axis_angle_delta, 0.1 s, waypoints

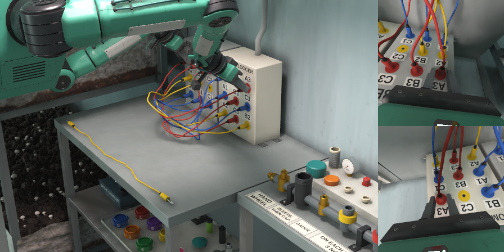R 743 -77 1063, 71 1 -71, -1 100 0, 28. L 741 262 1062, 59 2 -80, -2 100 1, 29. Base. Camera -375 -1595 1800, 47 78 -42, 85 -53 -3

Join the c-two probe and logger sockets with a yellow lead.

right position: -0.5 0.0 0.4; rotation: -0.34 0.85 0.42 0.3
left position: -0.6 0.0 0.5; rotation: 0.09 -1.00 -0.03 0.8
base: 0.0 0.0 0.0
